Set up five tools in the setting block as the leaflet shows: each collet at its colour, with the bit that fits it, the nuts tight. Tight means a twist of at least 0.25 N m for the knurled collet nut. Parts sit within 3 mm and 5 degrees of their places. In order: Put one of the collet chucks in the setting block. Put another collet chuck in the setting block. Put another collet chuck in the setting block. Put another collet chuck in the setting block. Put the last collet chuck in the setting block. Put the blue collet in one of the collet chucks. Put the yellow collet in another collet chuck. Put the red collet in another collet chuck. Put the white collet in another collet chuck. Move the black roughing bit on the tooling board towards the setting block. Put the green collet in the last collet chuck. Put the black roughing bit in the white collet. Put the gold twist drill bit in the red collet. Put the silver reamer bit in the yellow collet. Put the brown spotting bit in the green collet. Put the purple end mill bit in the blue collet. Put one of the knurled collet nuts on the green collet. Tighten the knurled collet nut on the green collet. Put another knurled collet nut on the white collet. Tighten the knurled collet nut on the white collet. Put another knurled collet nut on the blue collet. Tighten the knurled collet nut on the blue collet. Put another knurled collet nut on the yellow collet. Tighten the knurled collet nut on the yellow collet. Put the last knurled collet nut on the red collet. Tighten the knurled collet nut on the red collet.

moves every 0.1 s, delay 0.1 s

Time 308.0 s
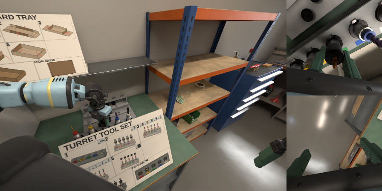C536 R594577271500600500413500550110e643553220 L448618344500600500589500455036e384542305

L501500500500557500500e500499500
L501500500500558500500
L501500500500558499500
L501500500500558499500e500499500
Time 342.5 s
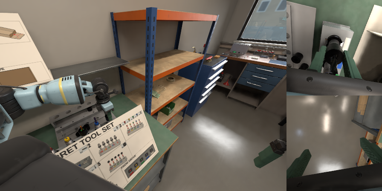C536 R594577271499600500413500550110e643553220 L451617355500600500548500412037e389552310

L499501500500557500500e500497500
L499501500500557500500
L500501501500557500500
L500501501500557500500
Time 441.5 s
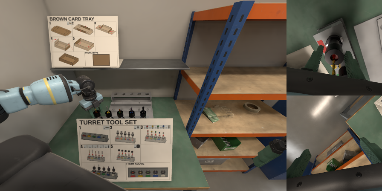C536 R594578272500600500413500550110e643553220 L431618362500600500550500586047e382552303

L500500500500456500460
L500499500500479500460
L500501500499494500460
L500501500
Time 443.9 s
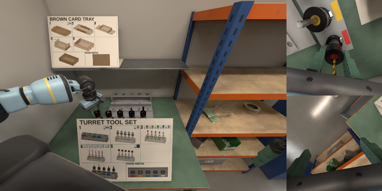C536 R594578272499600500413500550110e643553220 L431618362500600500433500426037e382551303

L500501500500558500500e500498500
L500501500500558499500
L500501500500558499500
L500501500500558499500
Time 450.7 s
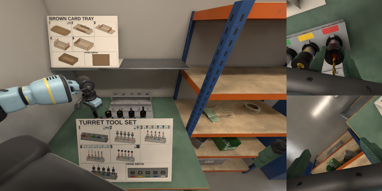C536 R594577271500600500413500550110e643553220 L431618361500600500414500551036e382551303

hold
L500500500500499500511
hold
hold
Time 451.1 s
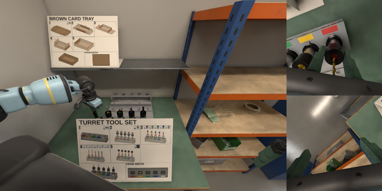C536 R594577271500600500413500550110e643553220 L431618361500600500415500552045e382551303

hold
L500500500500496500500
L501500500500476500500
L500500500499454500500
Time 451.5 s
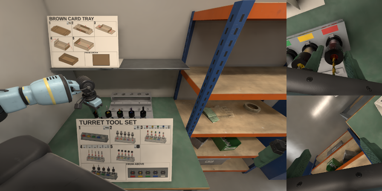C536 R594577271500600500413500550110e643553220 L431618361500600500411500546047e382551303

L500500500499444499500
L500500500500442500500e500498499
L500500500500442500500
L500500500500442500500
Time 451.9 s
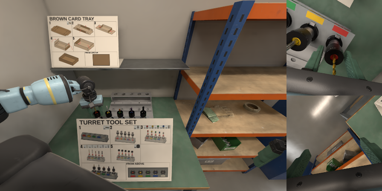C536 R594578272500600500413500550110e643553220 L431618362500600500406500465047e382552303

L500502499499442500500
L500499500500442500500
L500499501500442500500e500497501
L500500500500442500500
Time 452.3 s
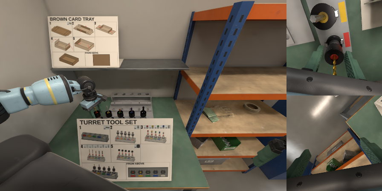C536 R594578272500600500413500550110e643553220 L431618362500600500467500406047e382552303

L500500500500442500500
L500499500500442500500
L500500500500442500500
L500500500500442500500
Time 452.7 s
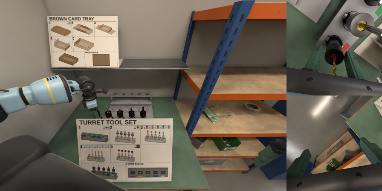C536 R594577271500600500413500550110e643553220 L431618362500600500552500415047e382551303

L500500500499442500500e501498501
L500500500499442500500
L500500500500442500500
L500501500500442500500
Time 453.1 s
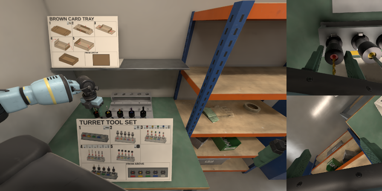C536 R594578272500600500413500550110e643553220 L431618362500600500599500486047e382551303

L500500500500442500500
L500500500500446500460e501498501
L500500500500466500460
L501499500500488500460
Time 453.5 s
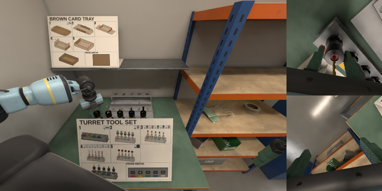C536 R594578272500600500413500550110e643553220 L431618362500600500579499562037e382551303

L500500500499499500490
L500500500500504500490
L500500500500523500490
L500500500500544500500
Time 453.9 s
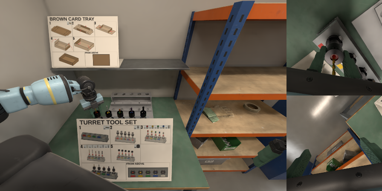C536 R594578272499600500413500550110e643553220 L431618362500600500580500560036e382551303

L500500500500554500500
L500500500500555500500
L500500500500555500500
L500500500500555500500e500497500
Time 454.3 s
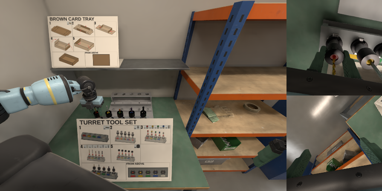C536 R594578272500600500413500550110e643553220 L431618362500600500597500474036e382552303

L500500500500555500500
L500500500501555500500
L500500500501555500500
L500500500500555500500
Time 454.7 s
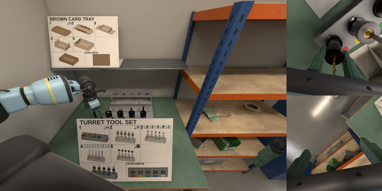C536 R594578272500600500413500550110e643553220 L431618362500600500555500417036e382551303

L500500500500555500500
L500500500500555499500e500497500
L500500500500555499500
L500500500500555499500
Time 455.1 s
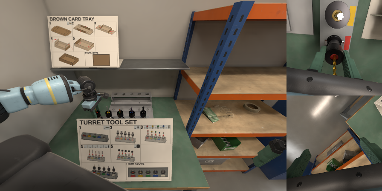C536 R594578272500600500413500550110e643553220 L431619362500600500475500403036e382551303

L500500500500555500500
L500500500500551499500
L500500500500532499500
L500500500500512499500
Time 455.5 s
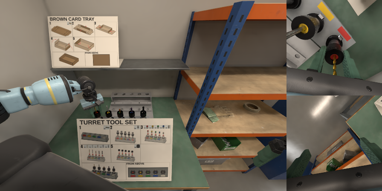C536 R594578272499600500413500550110e643553220 L431619362500600500416500446036e382552303

hold
L501500500500503500500
hold
L500500500500503499513
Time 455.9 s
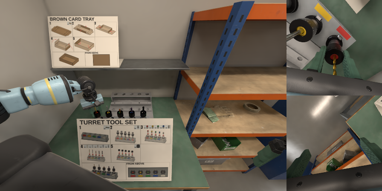C536 R594578272500600500413500550110e643553220 L431619362500600500414500449036e382552303

hold
L500500500500502500500
hold
L500498500
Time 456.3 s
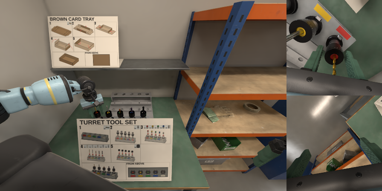C536 R594578272500600500413500550110e643553220 L431619362500600500413500451049e382552303

L500487499
L500475499500500500540
L502466496500503500540e497488497
L504462491500507500540
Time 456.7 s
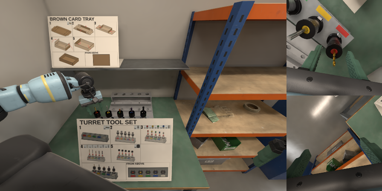C536 R594578272500600500413500550110e643553220 L431611362500600500413500451061e381551303

L511458487500511500540
L519457485500515500527
L529461485500518501500
L536466486499518501500
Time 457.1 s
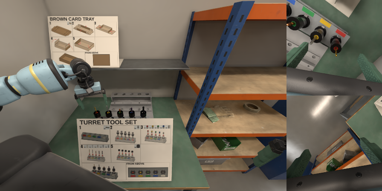C536 R594578272500600500413500550110e643553220 L437593356500600501405501469110e381545302

L538470488499517500500
L535473490500515500500
L528479491500513500500e516487512
L521484492500510500500
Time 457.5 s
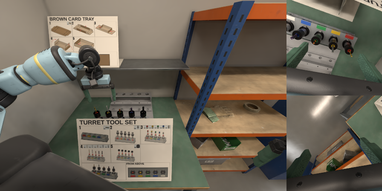C536 R594578272500600500413500550110e643553220 L453580351500600500400500493110e388541309

L511491496500505500500
hold
hold
L500500500
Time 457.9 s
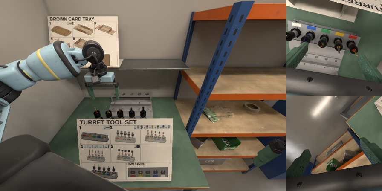C536 R594578272499600500413500550110e643553220 L457577349500600500400500500110e392538311

hold
hold
hold
hold
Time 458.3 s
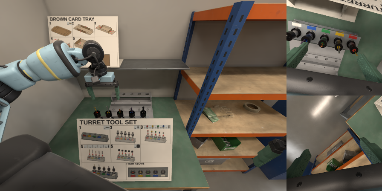C536 R594578272499600500413500550110e643553220 L457577349500600500400500500110e392538311

hold
hold
hold
hold
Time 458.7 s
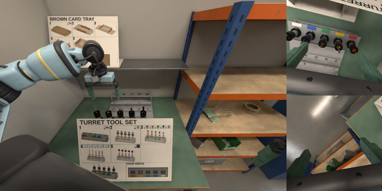C536 R594578272500600500413500550110e643553220 L458577349500600500400500500110e392538311

done
